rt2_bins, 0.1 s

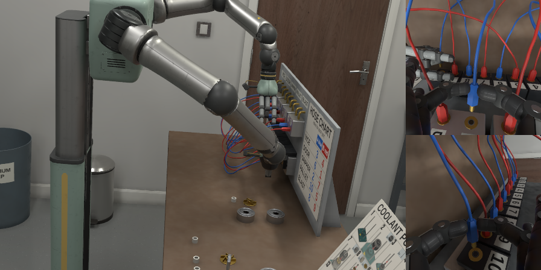R 604 35 80, 9 87 -49, -1 49 87, 8, tips 0 -15 127, 23 87 141, 0 10 130, -23 78 145. L 590 135 218, 5 -13 -99, 3 99 -12, 7, tips 0 14 128, 23 -78 145, 0 -11 132, -23 -77 145. Base. Camera 266 -1769 818, 5 94 -34, 100 -1 9

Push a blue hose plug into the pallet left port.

0 130 127 130 129 130 130 255 128 128 128 128 128 128 128 128 128 128 128 128 130 129 130 127 127 130 255 128 128 128 128 128 128 128 128 128 128 128 128 128 128 128
